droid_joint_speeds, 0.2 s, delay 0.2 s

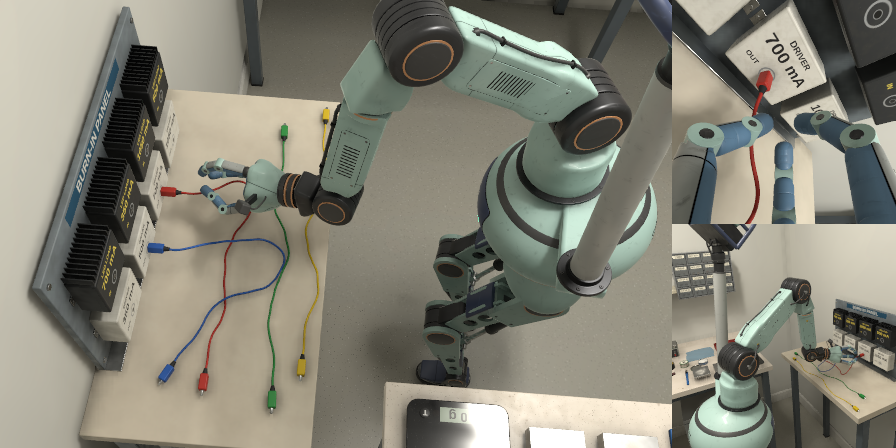R joints -27 44 120 34 -69 52, 583 177 102, 97 -7 -25, 6 -87 48, 23, tips 0 -20 146, 17 9 147, -17 10 147. Torso joints 291. Base. Camera 235 813 1147, 9 -50 -86, -97 -23 4

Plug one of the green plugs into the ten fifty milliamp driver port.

[-0.11, -0.11, -0.02, 0.85, 0.18, -0.21, 0.84, 0.000, 0.000, 0.000, 0.000, 0.000, 0.000, 0.000, 0.000, 0.000, 0.000, 0.000, 0.000, 0.00]
